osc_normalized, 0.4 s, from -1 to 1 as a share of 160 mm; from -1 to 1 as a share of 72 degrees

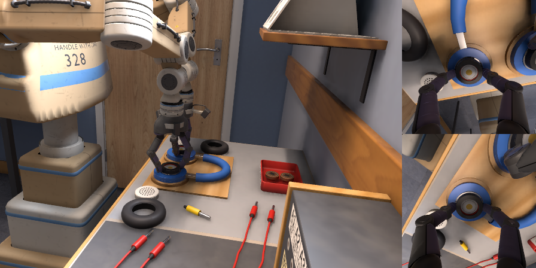R 366 -71 38, 0 1 -100, 80 60 1, 47, tips 0 -31 146, 0 33 146. L 365 67 38, 0 1 -100, -20 -98 -1, 48, tips 0 33 146, 0 -32 146. Base. Camera 554 -838 419, -13 93 -34, 98 16 6

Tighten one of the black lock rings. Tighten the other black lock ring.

[0.002, -0.001, 0.001, 0.003, 0.003, 0.280, 0.13, 0.000, -0.024, 0.000, 0.000, 0.022, 0.003, 0.000, -0.001, 0.000, -0.003, -0.002, 0.284, 0.12, 0.000, 0.030, 0.000, 0.000, -0.023, 0.000, 0.000, 0.000, 0.000]
